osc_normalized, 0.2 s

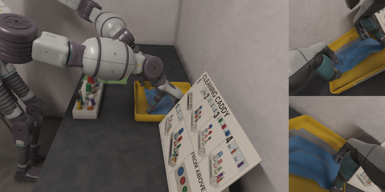R 883 -382 29, -7 1 -100, 100 -2 -7, 81, tips 11 -27 145, 30 74 154, 6 75 155. L 804 -183 61, 6 0 -100, -100 1 -6, 33, tips 21 -31 153, 29 -84 155, 6 -85 155. Base. Camera 716 -1167 611, 6 84 -54, 100 -4 6

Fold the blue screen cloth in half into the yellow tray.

[0.000, 0.000, 0.000, 0.000, 0.000, 0.000, -0.37, 0.000, 0.000, 0.000, 0.000, 0.000, 0.000, 0.000, 0.000, 0.000, -0.002, -0.003, -0.035, -0.005, 0.025, 0.000, 0.45, 0.000, 0.000, 0.000, 0.000, 0.000, 0.000, 0.000, 0.000, 0.000, 0.000, 0.000, 0.000]
